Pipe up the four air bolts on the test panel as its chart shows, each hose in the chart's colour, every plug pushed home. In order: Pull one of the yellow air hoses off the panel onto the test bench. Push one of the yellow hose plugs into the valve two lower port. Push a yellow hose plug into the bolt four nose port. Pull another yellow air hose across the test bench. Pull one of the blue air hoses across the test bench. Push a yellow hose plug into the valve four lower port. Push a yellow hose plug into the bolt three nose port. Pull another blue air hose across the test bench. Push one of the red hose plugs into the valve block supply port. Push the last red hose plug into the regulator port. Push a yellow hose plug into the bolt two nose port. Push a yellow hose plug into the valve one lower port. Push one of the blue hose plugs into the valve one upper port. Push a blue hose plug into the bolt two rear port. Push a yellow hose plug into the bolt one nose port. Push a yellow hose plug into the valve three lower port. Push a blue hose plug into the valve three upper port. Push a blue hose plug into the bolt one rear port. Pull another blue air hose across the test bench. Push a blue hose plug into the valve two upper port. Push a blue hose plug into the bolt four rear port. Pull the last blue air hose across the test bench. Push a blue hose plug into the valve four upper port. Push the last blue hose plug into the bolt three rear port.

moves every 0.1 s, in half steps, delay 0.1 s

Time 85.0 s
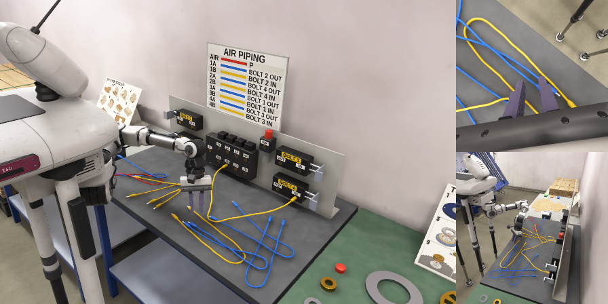C527 R473686500505594467401500487023e387638553

R399500582492544501500e409522474
R401500583492544503500e422516474
R401500583493546505500e432478475
R399502582493546505500e441440473
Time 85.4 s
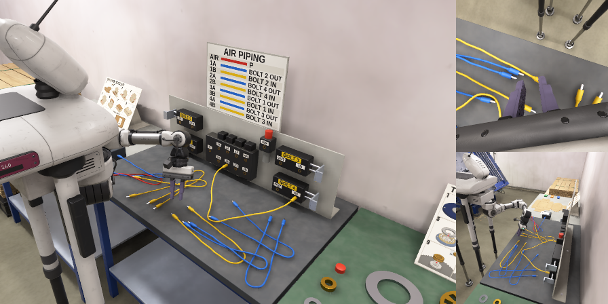C527 R451685518493592462402501520023e366643548

R399498582493546505503e445404468
R399500582493544505500e462400467
R401502583493544505500e472412468
R401506583493544505500e477448475
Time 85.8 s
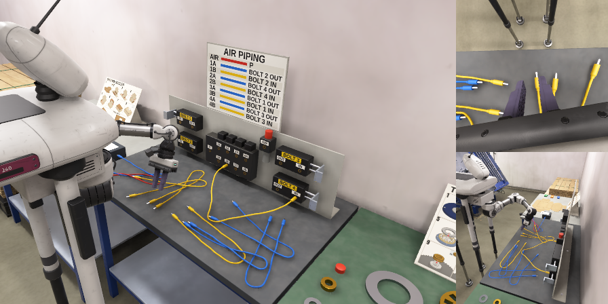C527 R430686535477590462414500551026e354626541

R405508579495544506500e476484482
R417518558496536505500e473508485
R433530537497526503500e475512486
R457532516500514503500
